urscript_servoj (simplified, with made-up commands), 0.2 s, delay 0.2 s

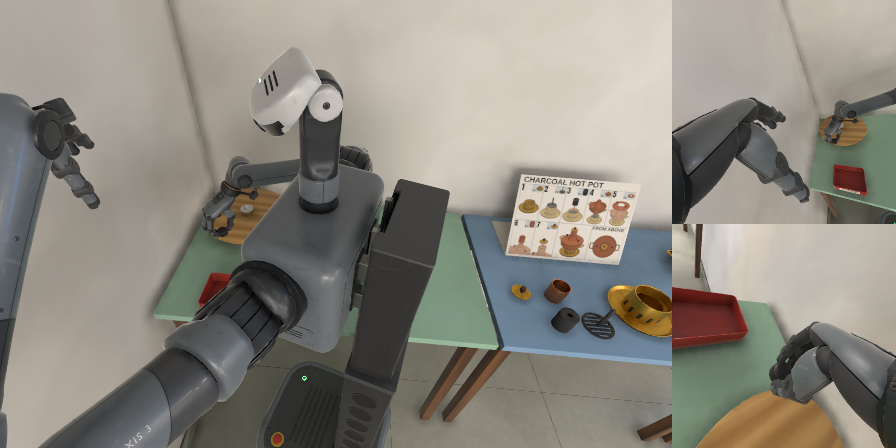R joints 6 62 -24 121 69 -56 -19, 484 -225 881, 0 -1 -100, 56 83 -1, 26, tips 17 25 123, 25 67 124, 6 67 124, -13 42 57. L joints 37 96 26 129 132 -76 32, 360 149 1381, 0 -33 -94, -77 61 -21, 96, tips 17 13 122, 29 -106 123, 6 -107 125, -18 -107 121. Torso joints 694. Base. Camera -117 413 1678, 23 -70 -68, -94 -35 5
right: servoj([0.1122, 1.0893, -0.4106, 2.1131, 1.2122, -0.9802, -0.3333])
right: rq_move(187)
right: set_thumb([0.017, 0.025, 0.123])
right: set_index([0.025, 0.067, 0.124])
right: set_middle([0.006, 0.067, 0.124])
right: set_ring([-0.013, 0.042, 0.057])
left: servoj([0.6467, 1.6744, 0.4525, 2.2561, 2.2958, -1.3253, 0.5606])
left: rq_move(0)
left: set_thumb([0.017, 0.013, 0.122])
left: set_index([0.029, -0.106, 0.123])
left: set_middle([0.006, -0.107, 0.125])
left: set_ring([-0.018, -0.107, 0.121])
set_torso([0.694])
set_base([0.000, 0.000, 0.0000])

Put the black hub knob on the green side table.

right: servoj([0.1333, 0.9496, -0.5831, 2.0349, 1.0130, -0.9074, -0.2949])
right: rq_move(226)
right: set_thumb([0.019, 0.044, 0.118])
right: set_index([0.024, 0.058, 0.122])
right: set_middle([0.006, 0.059, 0.121])
right: set_ring([-0.013, 0.041, 0.058])
left: servoj([0.6480, 1.6759, 0.4513, 2.2565, 2.2968, -1.3237, 0.5613])
set_base([0.000, 0.000, -0.0002])
